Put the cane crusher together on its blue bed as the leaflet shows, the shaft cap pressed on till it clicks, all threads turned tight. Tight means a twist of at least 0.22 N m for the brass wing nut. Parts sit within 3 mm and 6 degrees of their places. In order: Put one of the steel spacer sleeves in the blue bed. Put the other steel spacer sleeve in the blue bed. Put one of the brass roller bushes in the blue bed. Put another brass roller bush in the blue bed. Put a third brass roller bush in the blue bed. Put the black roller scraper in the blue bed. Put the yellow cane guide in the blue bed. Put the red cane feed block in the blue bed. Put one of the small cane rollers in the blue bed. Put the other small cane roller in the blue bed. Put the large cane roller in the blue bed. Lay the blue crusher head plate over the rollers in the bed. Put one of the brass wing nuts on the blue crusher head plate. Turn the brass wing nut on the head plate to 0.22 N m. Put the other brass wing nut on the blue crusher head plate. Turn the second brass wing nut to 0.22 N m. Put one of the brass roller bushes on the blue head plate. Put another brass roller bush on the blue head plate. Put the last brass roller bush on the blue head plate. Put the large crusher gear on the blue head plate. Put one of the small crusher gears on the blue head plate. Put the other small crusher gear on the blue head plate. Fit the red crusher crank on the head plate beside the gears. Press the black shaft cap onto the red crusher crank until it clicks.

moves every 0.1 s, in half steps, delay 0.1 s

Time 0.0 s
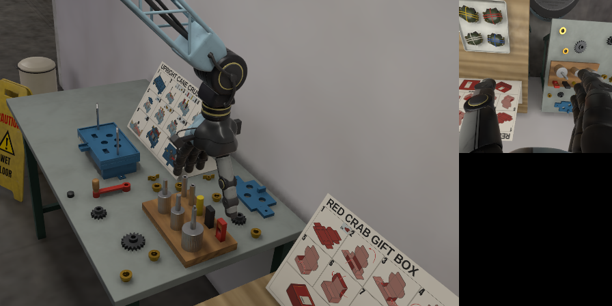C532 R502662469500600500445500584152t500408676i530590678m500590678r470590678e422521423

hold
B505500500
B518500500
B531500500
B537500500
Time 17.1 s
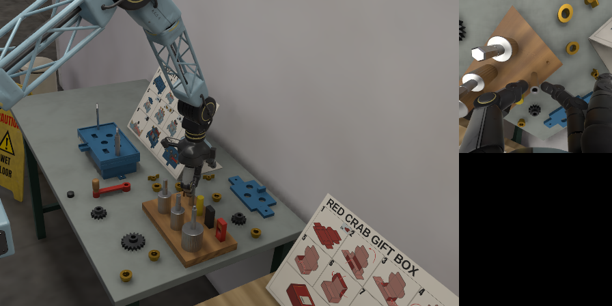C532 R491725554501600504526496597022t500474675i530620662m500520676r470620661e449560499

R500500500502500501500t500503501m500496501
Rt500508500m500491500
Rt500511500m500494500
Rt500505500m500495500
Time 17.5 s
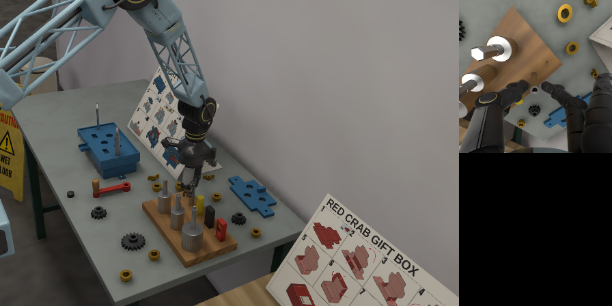C532 R491725554501600504526496597022t500475676i530619662m500520678r470623658e450560498

Rt500499500m500499500
Rt500504498i500504497m500488495r500499500
Rt500511495i500500499m500479491r500496503
Rt500517493i500496503m500474488r500493506
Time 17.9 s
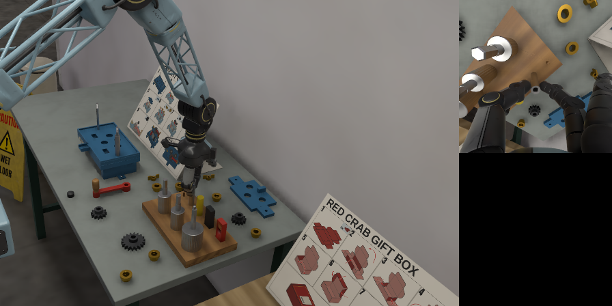C532 R491725554501600504526496597015t500479676i530620662m500517678r470622659e450560498

R500498500i500492506m500476489r500493505
Rt500517493i500492506r500495504
Ri500492506r500495503
Ri500492505r500493504
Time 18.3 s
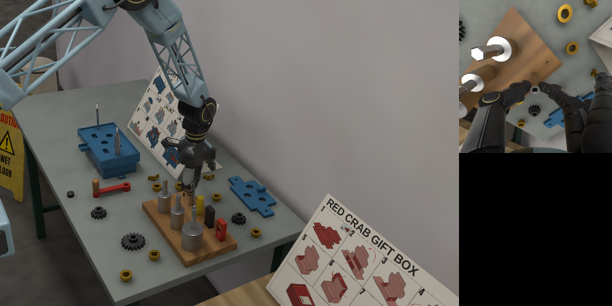C532 R491725554501600504526496597011t500480675i530614666m500515677r470612667e450560498

R500496500i500492505r500495503
R500486500i500492505r500493504
R498470499i500492504r500493504
R492444507
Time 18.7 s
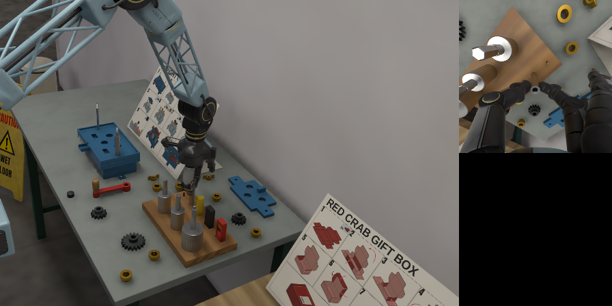C532 R491724554501600504526496597011t500480675i530605672m500515677r470606671e449560498

R481426517
R458430539i500495502r500497501
R439446557
R426458571r500497501
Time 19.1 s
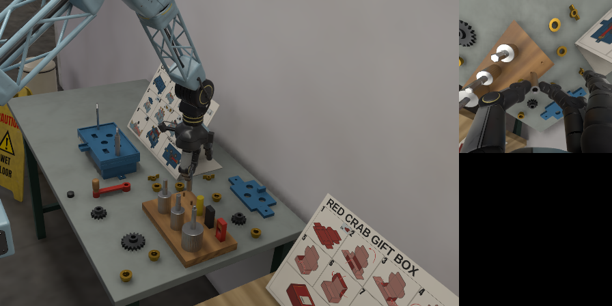C532 R487711557501600505526495597011t500480675i530598675m500515677r470600674e443552496

R424462572r500496502
R424464572
R424466572
R421468573
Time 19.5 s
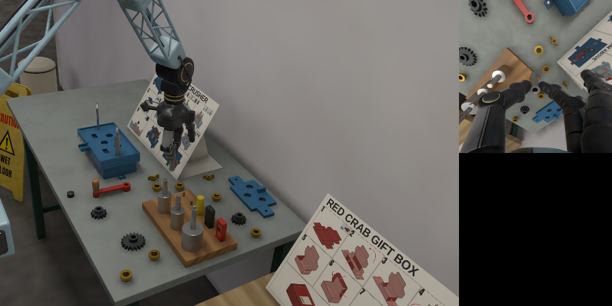C532 R471703572501600504526496597011t500480675i530595676m500515677r470595676e432548502

R421470573
R423468574
R423470574500502500500
R423470574
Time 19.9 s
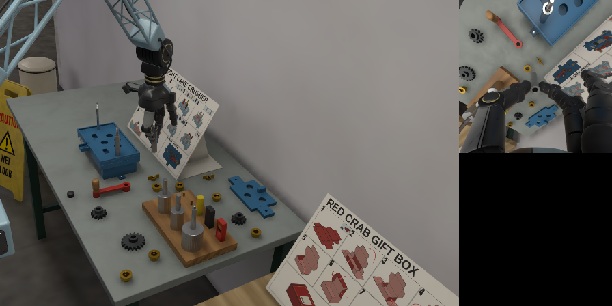C532 R455697587501600504526496597011t500480675i530595676m500515677r470594677e421547508

R421472573
R421472573
R421474573
R421474573
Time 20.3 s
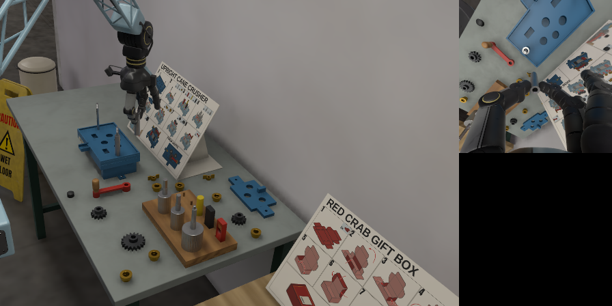C532 R439691602501600504527496596011t500480675i530595676m500515677r470594677e411548514

R421476573
R421476573
R420478575
R422480576
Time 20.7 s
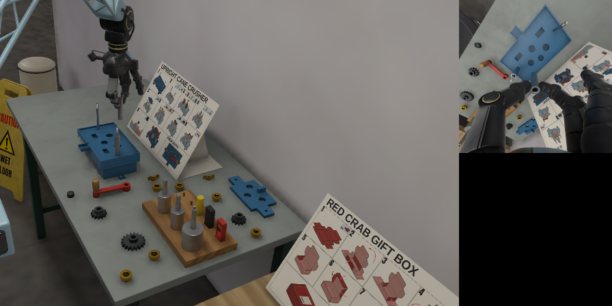C532 R422686617501600504527496596011t500480675i530595676m500515677r470594677e402551521

R423480574
R428484568
R436490558
R453500543
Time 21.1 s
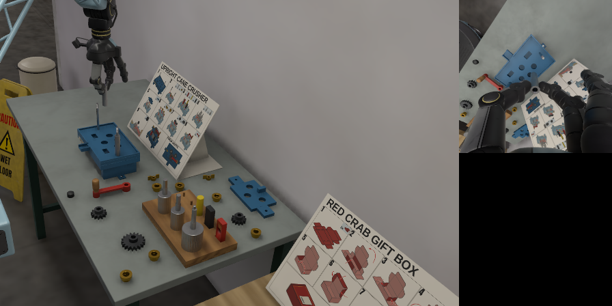C532 R407682632501600504527496596011t500480675i530595676m500515677r470594677e394558528

R471506527
R487506511
R495500504
hold
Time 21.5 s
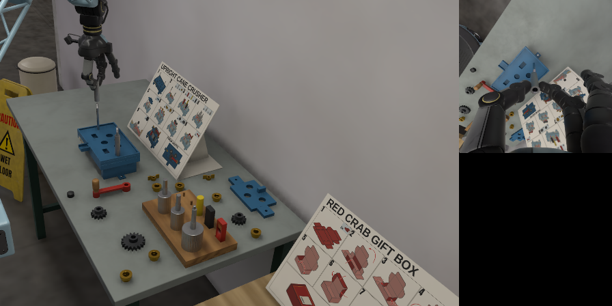C532 R399683638501600503527496596011t500480675i530595676m500515677r470594677e390562532

hold
hold
hold
R500502500
R500506500
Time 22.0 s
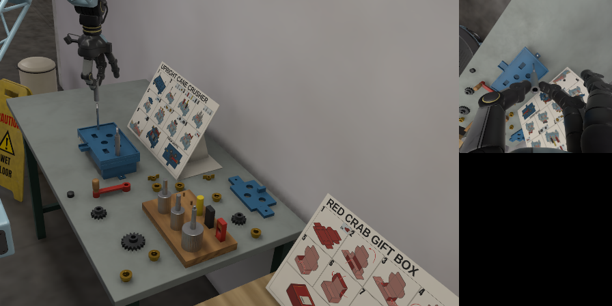C532 R399683639501600504527496596011t500480675i530595676m500515677r470594677e390562532

R500510500
R500508500
R501508498
R501508498
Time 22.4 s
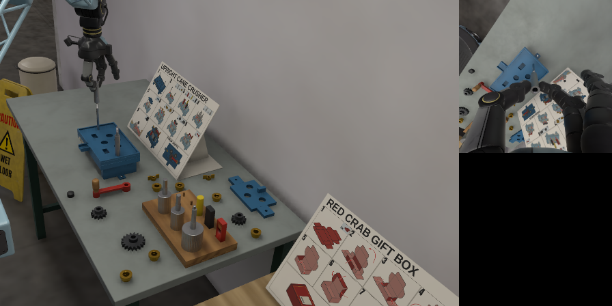C532 R399685639501600504527496596011t500480675i530595676m500515677r470594677e390563533

R499510497
R500508500
R500506500
hold
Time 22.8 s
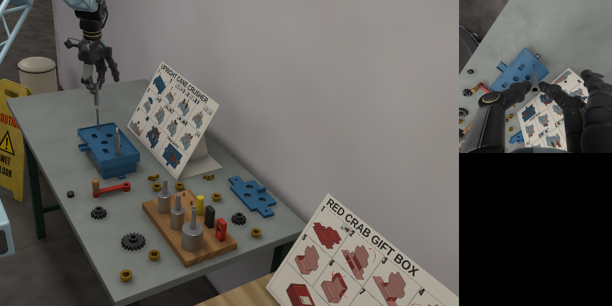C532 R399687639501600504527496596011t500480675i530595676m500515677r470594677e390564533

hold
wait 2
R500524500
R500552500
R500578500
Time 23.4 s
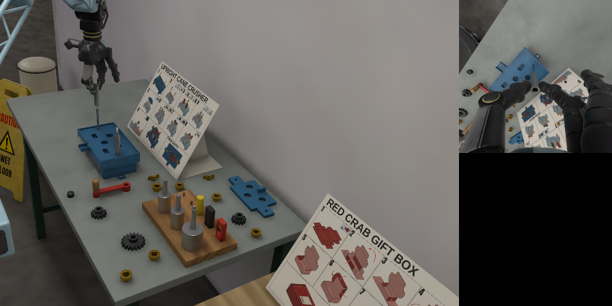C532 R399688639501600504527496596011t500480675i530595676m500515677r470594677e391565534

R501584498
R501578498
R498566499
R500546500
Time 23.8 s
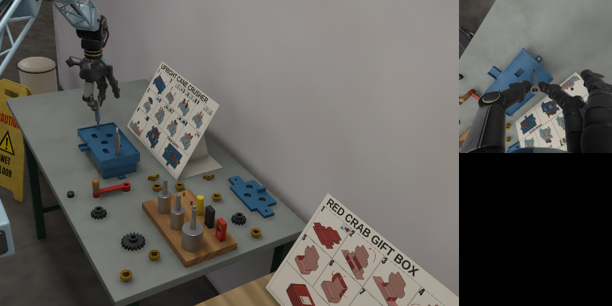C532 R399705639501600504527496596011t500480675i530595676m500515677r470594677e391574538

R500528500
R500512500
hold
hold
